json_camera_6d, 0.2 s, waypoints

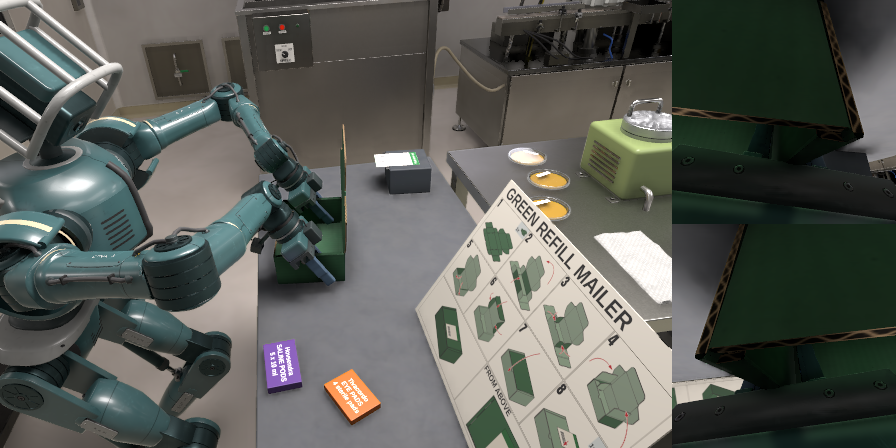R -16 103 986, 60 70 38, -2 -46 89, 27. L -20 -23 1176, 60 63 50, 0 -62 78, 24. Base. Camera 648, -5 -83 -55
{"right": {"position": [-0.016, 0.103, 0.986], "rotation": [-0.801, 0.537, 0.264, -0.020, -0.464, 0.886], "gripper": 0.027}, "left": {"position": [-0.020, -0.023, 1.176], "rotation": [-0.799, 0.470, 0.375, 0.000, -0.623, 0.782], "gripper": 0.024}, "base": [0.000, 0.000, 0.000]}

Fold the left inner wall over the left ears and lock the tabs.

{"right": {"position": [-0.023, 0.078, 0.971], "rotation": [-0.824, 0.460, 0.330, 0.035, -0.541, 0.840], "gripper": 0.040}, "left": {"position": [-0.025, -0.044, 1.157], "rotation": [-0.781, 0.516, 0.353, 0.003, -0.562, 0.827], "gripper": 0.040}, "base": [0.000, 0.000, 0.000]}
